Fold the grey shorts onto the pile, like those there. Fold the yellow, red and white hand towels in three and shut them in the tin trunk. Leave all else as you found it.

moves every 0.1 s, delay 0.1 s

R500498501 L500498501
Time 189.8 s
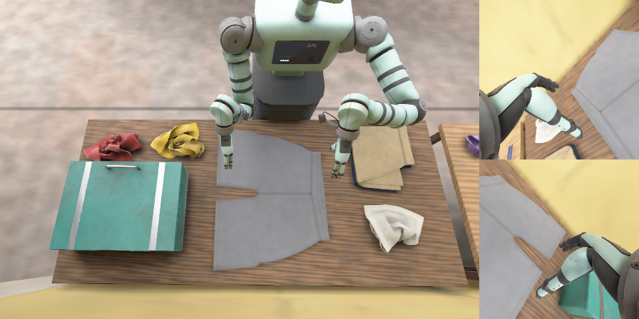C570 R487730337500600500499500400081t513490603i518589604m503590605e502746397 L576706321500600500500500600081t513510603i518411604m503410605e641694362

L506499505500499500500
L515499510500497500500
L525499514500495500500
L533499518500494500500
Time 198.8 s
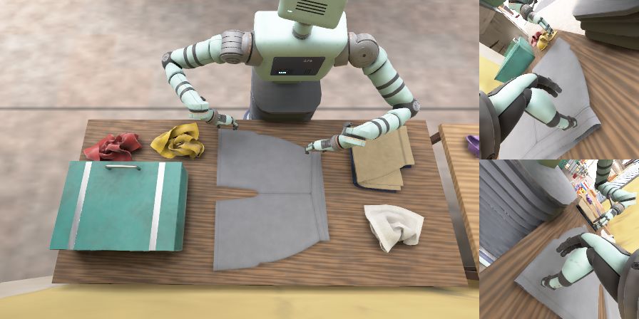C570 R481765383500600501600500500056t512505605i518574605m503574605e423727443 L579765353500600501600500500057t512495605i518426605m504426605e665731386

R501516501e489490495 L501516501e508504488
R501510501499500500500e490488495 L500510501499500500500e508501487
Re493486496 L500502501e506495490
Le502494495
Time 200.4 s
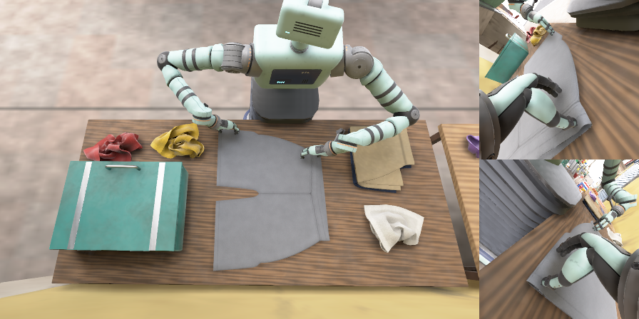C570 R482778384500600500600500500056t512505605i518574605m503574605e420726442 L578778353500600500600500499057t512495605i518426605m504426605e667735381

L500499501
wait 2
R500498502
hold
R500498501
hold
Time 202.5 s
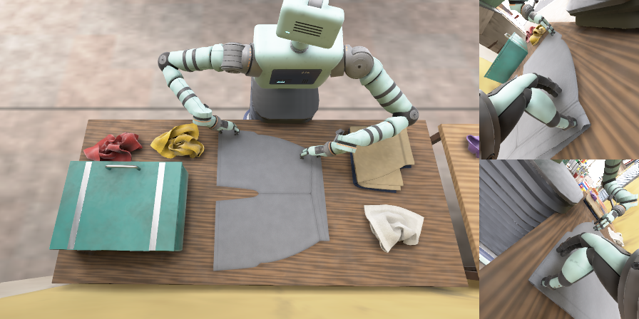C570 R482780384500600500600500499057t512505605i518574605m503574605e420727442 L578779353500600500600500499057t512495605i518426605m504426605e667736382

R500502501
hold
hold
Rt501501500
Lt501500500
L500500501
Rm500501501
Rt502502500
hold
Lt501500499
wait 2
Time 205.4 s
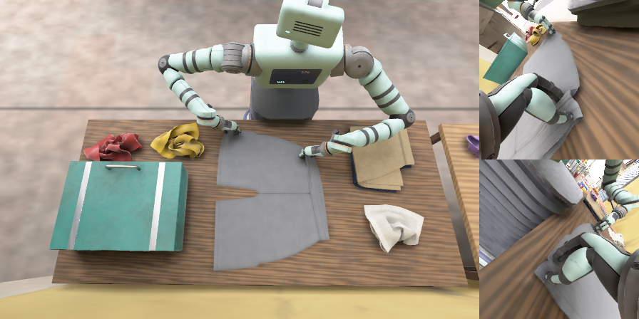C570 R487780384500600500600500500026t512516604i517553606m503557605e420729439 L574780353500600500600500499025t512483605i518448606m503445606e663738379

R502502501t500506500i500493499m500496500 L498501501t501494500i500507500m500507500
R502502501t501506500i500493499m500495500 L498501500t500493499i500507499m500507499
R502502501t501506500i500493500m500495500 L498501501t500493500i500508499m500507499
R502501500t501506500i500494500m500495500 Lt500493500i500508499m500507499
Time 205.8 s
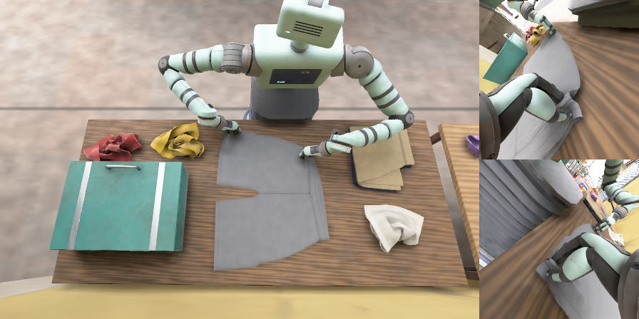C570 R488780384500600500600500499017t512520605i518548606m503552605e420729439 L573779353500600500600500499015t512479605i518454606m503450606e663738378

Rt501507500i500493499m500495500 L499501500t501495499i500507498m500506499
Rt500506500i500493498m500495500 Lt501498499i500506498m500506499
Rt500507500i500494498m500495500 Lm500506499
Rt500503500m500494500 L501501501m500505500
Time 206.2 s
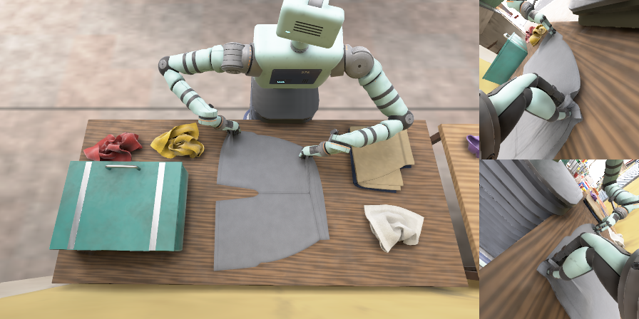C570 R488780384500600500600500500008t512524605i518542605m503547606e420729438 L572780353500600500600500499008t512478605i518458605m503457605e662738378

Rm500494499 Lt501492499i499503499m500502499
Rm500494500 Lt502478494i498511495m501505496
Rt501506499i499498499m500497499 Lt504466486i497519489m501510493
Rt502518494i498490496m501496497 Lt505465483i497522487m501511493
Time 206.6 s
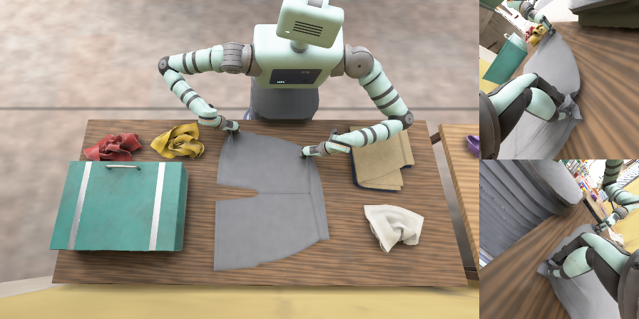C570 R488779384500600500600500500005t512525605i518542605m503542606e420729438 L572780353500600500600500499003t513474604i518460605m504459605e662738378

Rt504531487i497482491m501492494
Rt505537480i497476486m501489493
Rt505536481 Li497522487m501511494
Lt504467484i497523487
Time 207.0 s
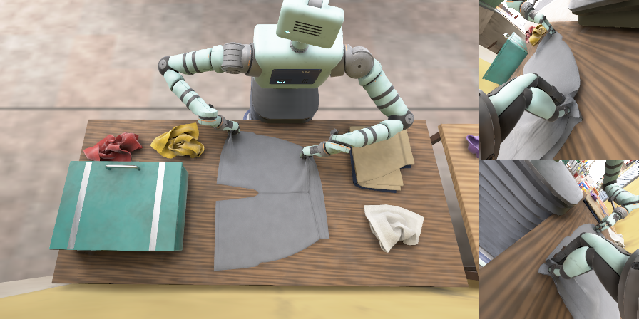C570 R488780384500600500600500500000t512528605i518542605m504541604e420729438 L572780353500600500600500499001t513473604i518459605m504460604e662738378

hold
R500497501 L500498501t504466483m502512494
R500491500 L501493502i496524486
R501483499i496476486 L501488503
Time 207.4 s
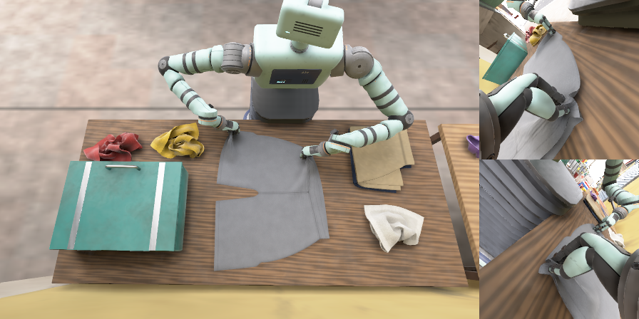C570 R488779384500600500600500500000t512529604i518542605m504541605e420729438 L572779353500600500600500499000t512473604i518460605m503461605e662738378

R501476498 L501483503t505465482m502512493
R500473498499501500500e492464488 L501481503m502512493
R498472498500502500500e490425482 L501483504e501494498
R499472497500502500500e496414478 L500484505e501491496
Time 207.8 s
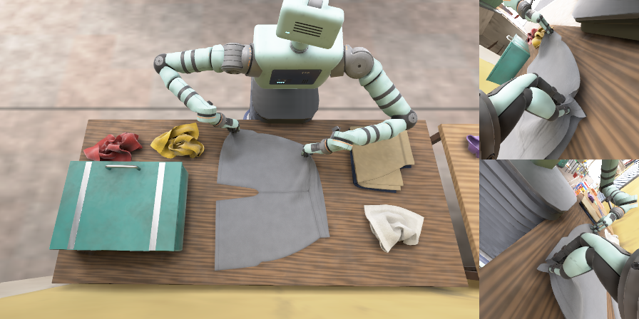C570 R488769383500600500600500498000t512529604i518542605m504541605e416709433 L572772354500600500600500499000t513473604i518461604m503462605e664734377

R502473496500502499500e503442487 L501485504t504464482e501489495
R502473496500502499500e503474498 L501486504e501491496
R500473497500502500500e501490504 L500486504e501493497
R500474497500502500500e500497504 L500488505
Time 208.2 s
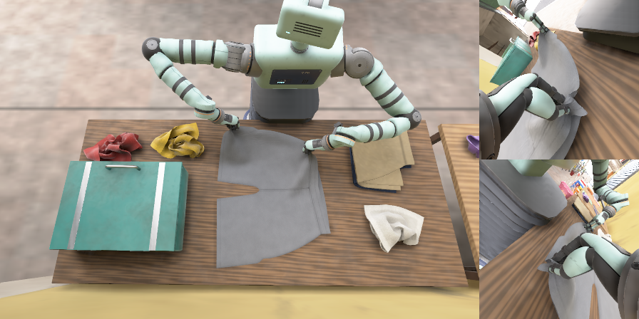C570 R488757380500600500600500495000t512529604i518542605m504541605e417693431 L572766356500600500600500499000t513473604i518461605m503461605e664730375

R500475497500502500500e499500504 L501490504500500499500
R500479497500502500500e499499503 L501492503
R500483498 L500494503
R500489499500501500500 L500496502
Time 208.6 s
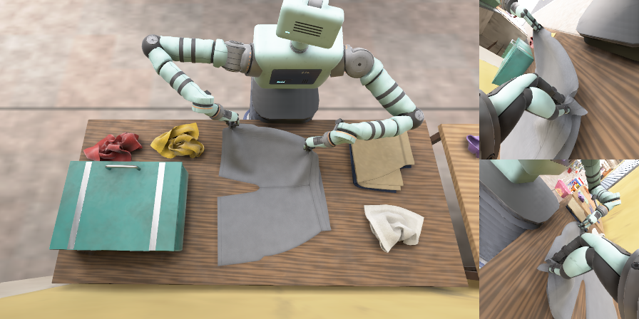C570 R488748379500600500600500493000t512529604i518542605m504541605e417693432 L572763357501600500600499499000t513473604i518461605m503461606e665728374

R500495500 L501497501
hold
R501498501
hold
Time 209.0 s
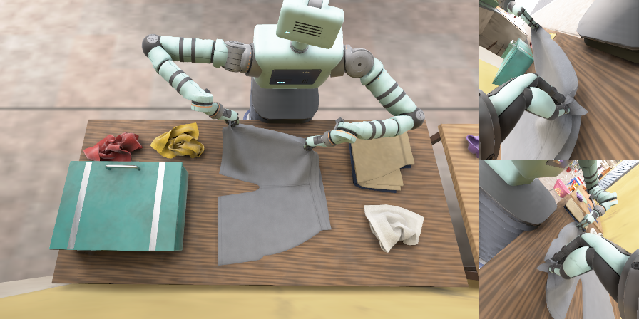C570 R488746378500600500600500492000t512529604i518542605m504541605e417693432 L572762357501600500600499499000t513473604i518460605m503461606e665727374

hold
hold
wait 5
R500492500499501500500 L500494502500499500500
R500485498 L501490502
